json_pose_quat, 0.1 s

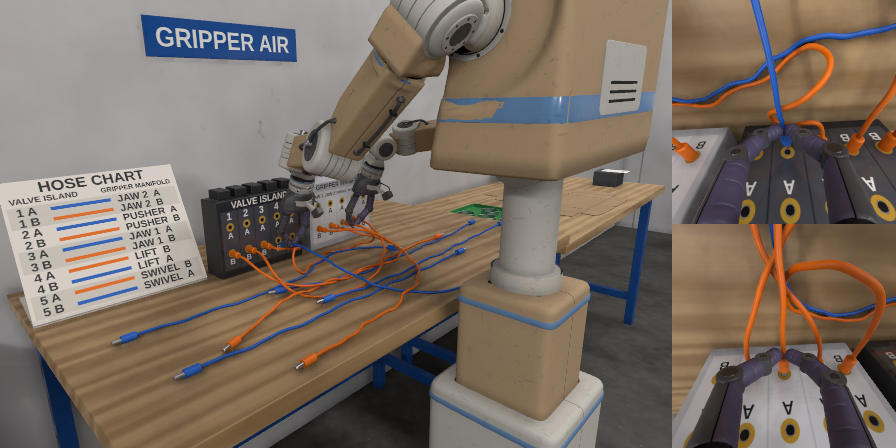R 547 -98 70, 35 9 -93, 1 99 10, 3, tips 0 -10 146, 0 9 147. L 542 136 69, 33 0 -94, 1 100 0, 1, tips 0 9 148, 0 -9 148. Base. Camera -351 815 416, 70 -66 -27, -69 -72 -3
{"right": {"position": [0.547, -0.098, 0.070], "rotation": [0.178, 0.016, 0.983, 0.049], "gripper": 0.003, "thumb": [0.000, -0.010, 0.146], "index": [0.000, 0.009, 0.147]}, "left": {"position": [0.542, 0.136, 0.069], "rotation": [0.167, 0.007, 0.986, 0.000], "gripper": 0.001, "thumb": [0.000, 0.009, 0.148], "index": [0.000, -0.009, 0.148]}, "base": [0.000, 0.000, 0.000]}

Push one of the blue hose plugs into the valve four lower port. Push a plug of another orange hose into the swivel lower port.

{"right": {"position": [0.548, -0.098, 0.070], "gripper": 0.000, "thumb": [0.000, -0.004, 0.144], "index": [0.000, -0.002, 0.143]}, "left": {"position": [0.539, 0.135, 0.067], "rotation": [0.169, 0.008, 0.986, 0.003], "gripper": 0.000, "thumb": [0.000, -0.001, 0.143], "index": [0.000, 0.006, 0.142]}}
